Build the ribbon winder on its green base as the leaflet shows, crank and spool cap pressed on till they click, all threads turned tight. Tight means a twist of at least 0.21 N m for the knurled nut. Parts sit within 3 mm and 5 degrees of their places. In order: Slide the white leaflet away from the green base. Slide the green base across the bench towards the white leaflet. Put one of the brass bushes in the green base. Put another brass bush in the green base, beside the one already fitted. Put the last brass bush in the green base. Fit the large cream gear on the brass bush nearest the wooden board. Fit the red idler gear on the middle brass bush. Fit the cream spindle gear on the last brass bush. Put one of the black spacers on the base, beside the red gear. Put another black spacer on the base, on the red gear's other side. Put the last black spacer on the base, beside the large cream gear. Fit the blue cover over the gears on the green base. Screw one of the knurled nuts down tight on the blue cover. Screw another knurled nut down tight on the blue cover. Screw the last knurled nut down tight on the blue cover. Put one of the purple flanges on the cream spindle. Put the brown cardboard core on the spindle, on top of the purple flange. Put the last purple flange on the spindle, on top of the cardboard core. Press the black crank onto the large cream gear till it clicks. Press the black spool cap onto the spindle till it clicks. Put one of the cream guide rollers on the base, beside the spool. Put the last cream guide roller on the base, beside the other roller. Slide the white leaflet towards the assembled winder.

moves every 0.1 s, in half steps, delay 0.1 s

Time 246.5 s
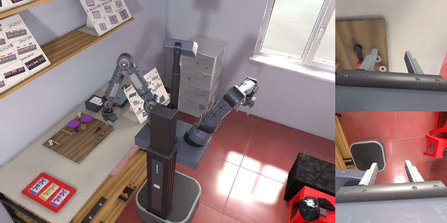C540 R635783596500600500589500454062e594703533 L407837609501600502581500442062e439708621

E666502
E657501
E641501
E620501
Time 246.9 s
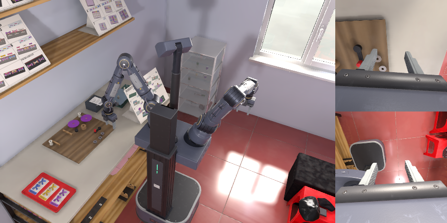C540 R635783596500600500589500454062e594703533 L407837609501600502581500442062e439708621

E591501
E558501
hold
hold
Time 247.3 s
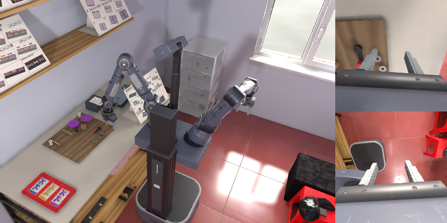C540 R635783596500600500589500454062e594703533 L407837609501600502581500442062e439708621

hold
hold
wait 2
L499500498500496500479
L488506497500478500500
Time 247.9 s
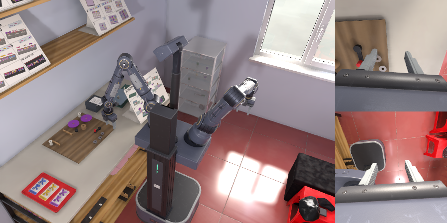C540 R635783596500600500589500454062e594703533 L407837609501600502582500442062e439708621

L476514495500456500500
L470520493498442501500
L468520491498438501500
L467520492500436500500
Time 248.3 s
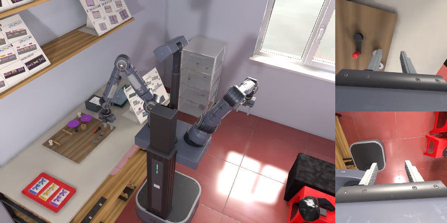C540 R635783596500600500589500454062e594703533 L401840607500600502597500477041e433712622

L467520492499436498500
L467522492497436500500
L468520491497438500500
L472518493500444500500
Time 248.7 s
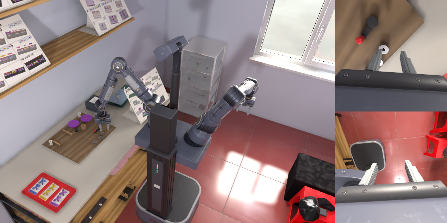C540 R635783596500600500589500454062e594703533 L393845605500600500596500529041e427718625

L478514494500456500500
L488508497500476500500
L497500500500492500500
L500498500
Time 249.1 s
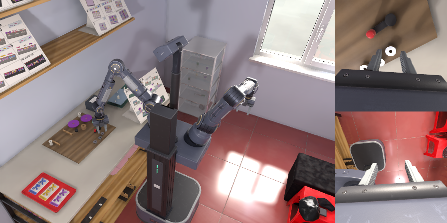C540 R635783596500600500589500454062e594703533 L391847605501600500590499543041e424721626

hold
L502502499
L500512497
L502522496498502501500
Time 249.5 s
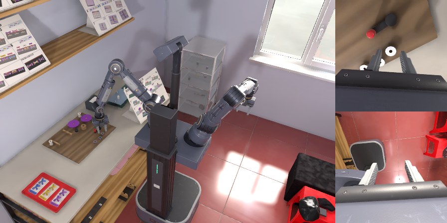C540 R635783596500600500589500454062e594703533 L391849605500600500590499543041e424721626

L500528497
L502526499
L502516499
hold
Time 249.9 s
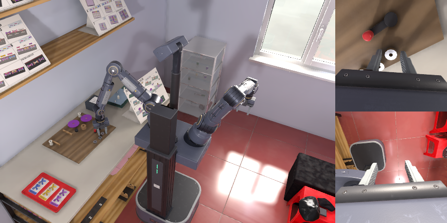C540 R635783596500600500589500454062e594703533 L391853604500600500590500543041e420725625

L500500500
L500500500501500502475
hold
hold
